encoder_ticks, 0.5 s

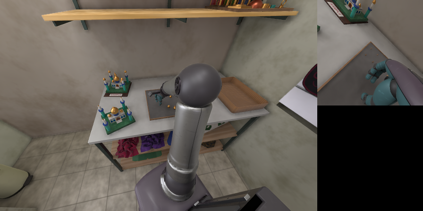R joints 34 19 11 108 20 19 -33, 533 -167 912, 0 0 -100, 99 -14 0, 31, tips 15 24 124, 24 70 125, 6 70 125, -10 40 66, -21 39 59. Torso joints 578. Base. Camera 13 115 1466, 62 -33 -71, -47 -88 0
2434,2259,2170,3273,2272,2266,1671,31,15,24,124,24,70,125,6,70,125,-10,40,66,-21,39,59,578,0,0,2048

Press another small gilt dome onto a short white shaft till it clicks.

2611,2355,2247,3226,2306,2250,1542,31,16,23,124,24,71,125,6,70,125,-10,40,65,-21,39,59,577,0,0,2048
